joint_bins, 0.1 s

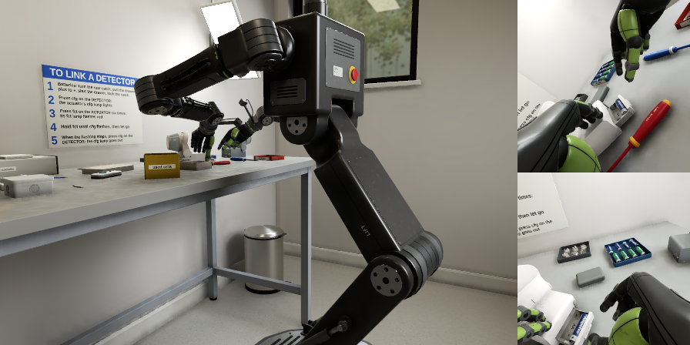R joints 57 56 -74 106 30 -38 108, 566 -169 917, 27 66 -70, 92 -39 0, 19, tips 15 23 124, 15 71 126, 7 43 75, -10 40 66, -22 39 59. L joints 70 23 -92 100 20 -55 63, 535 -40 890, 31 -7 -95, -80 53 -30, 96, tips 15 12 123, 21 -107 123, 3 -110 124, -13 -107 122, -27 -103 103. Torso joints 427. Base. Camera -521 903 988, 64 -76 -12, -77 -64 -1

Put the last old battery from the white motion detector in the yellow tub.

128 127 128 128 127 126 128 51 128 128 128 128 128 128 128 128 128 128 128 128 128 128 128 128 128 128 128 128 128 128 241 128 128 128 128 128 128 128 130 128 128 128 128 128 128 128 128 128 128 128
